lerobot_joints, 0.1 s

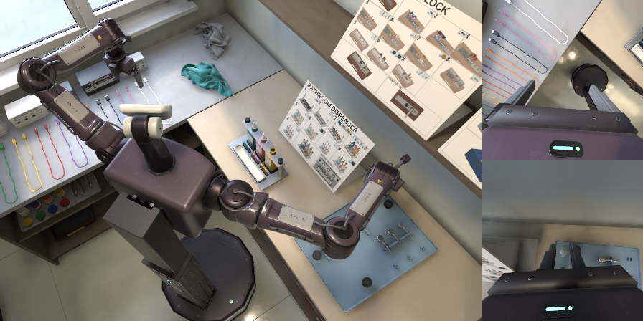R joints 88 90 -99 81 -45 -7 103, 517 -645 978, 53 -22 -82, -40 -92 -1, 27. L joints -1 136 1 104 -74 44 112, 399 441 1180, 0 0 -100, 0 -100 0, 110. Torso joints 768. Base. Camera -271 -475 2190, 44 28 -86, 44 -89 -6
{"right_j1.pos": 88.3, "right_j2.pos": 90.0, "right_j3.pos": -99.0, "right_j4.pos": 81.0, "right_j5.pos": -45.4, "right_j6.pos": -6.6, "right_j7.pos": 103.1, "right_grip.pos": 24, "left_j1.pos": -1.5, "left_j2.pos": 136.2, "left_j3.pos": 0.8, "left_j4.pos": 104.2, "left_j5.pos": -74.3, "left_j6.pos": 44.1, "left_j7.pos": 111.7, "left_grip.pos": 100, "t1.pos": 768.0, "forward.pos": 0.0, "left.pos": 0.0, "turn_left.pos": 0.0}

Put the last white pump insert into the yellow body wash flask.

{"right_j1.pos": 87.3, "right_j2.pos": 89.8, "right_j3.pos": -99.6, "right_j4.pos": 81.0, "right_j5.pos": -43.8, "right_j6.pos": -6.6, "right_j7.pos": 103.3, "right_grip.pos": 24, "left_j1.pos": -1.4, "left_j2.pos": 136.2, "left_j3.pos": 0.8, "left_j4.pos": 104.3, "left_j5.pos": -74.4, "left_j6.pos": 44.1, "left_j7.pos": 111.7, "left_grip.pos": 100, "t1.pos": 768.1, "forward.pos": 0.0, "left.pos": -0.1, "turn_left.pos": 0.0}
